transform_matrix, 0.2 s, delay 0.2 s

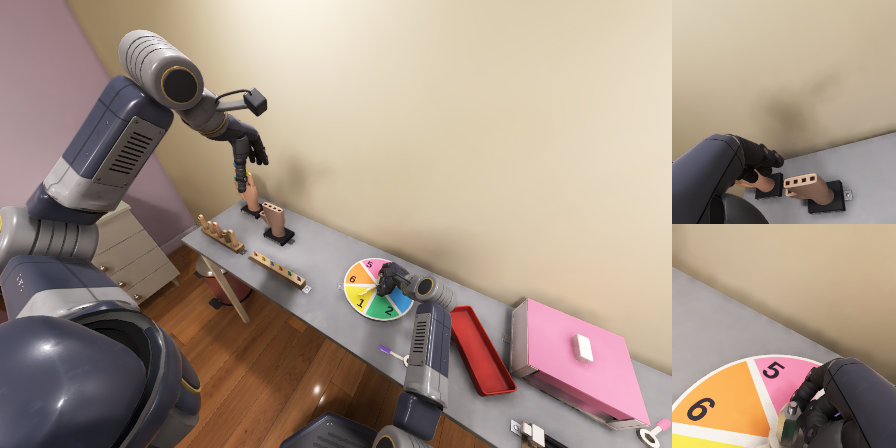R 532 14 19, -5 50 -87, 100 9 0, 14, tips 18 26 107, 17 66 108, 7 45 63, -10 42 56, -22 41 51. L 485 337 395, 0 0 -100, -99 -16 0, 96, tips 15 12 123, 21 -106 124, 4 -106 125, -13 -107 122, -28 -104 102. Base. Camera 112 27 655, 70 22 -68, 30 -95 0
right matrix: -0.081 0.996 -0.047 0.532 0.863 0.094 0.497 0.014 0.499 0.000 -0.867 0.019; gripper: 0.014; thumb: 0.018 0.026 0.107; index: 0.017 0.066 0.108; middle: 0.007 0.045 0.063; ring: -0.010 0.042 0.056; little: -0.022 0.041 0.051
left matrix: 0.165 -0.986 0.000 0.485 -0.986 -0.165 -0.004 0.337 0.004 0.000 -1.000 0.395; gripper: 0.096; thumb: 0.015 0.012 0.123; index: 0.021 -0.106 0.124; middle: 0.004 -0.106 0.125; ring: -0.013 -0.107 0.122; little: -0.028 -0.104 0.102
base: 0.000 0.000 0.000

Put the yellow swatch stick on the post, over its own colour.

right matrix: -0.081 0.996 -0.046 0.533 0.863 0.093 0.497 0.014 0.499 0.001 -0.867 0.009; gripper: 0.000; thumb: 0.017 0.034 0.104; index: 0.019 0.057 0.105; ring: -0.011 0.042 0.056; little: -0.021 0.041 0.052
left matrix: 0.165 -0.986 0.000 0.485 -0.986 -0.165 -0.004 0.338 0.004 0.000 -1.000 0.395
